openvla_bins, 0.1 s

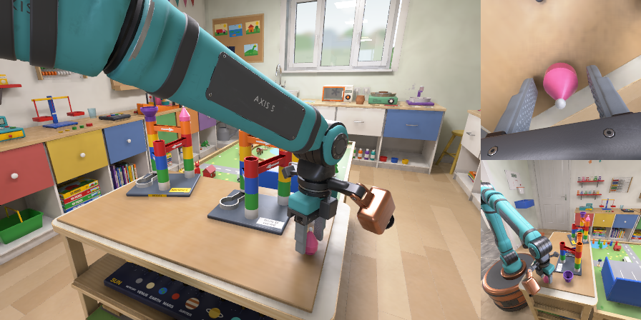R 151 175 563, 1 94 33, 75 -23 62, 56. Camera 1151, -2 -94 -33

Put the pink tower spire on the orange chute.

128 128 128 128 128 128 130
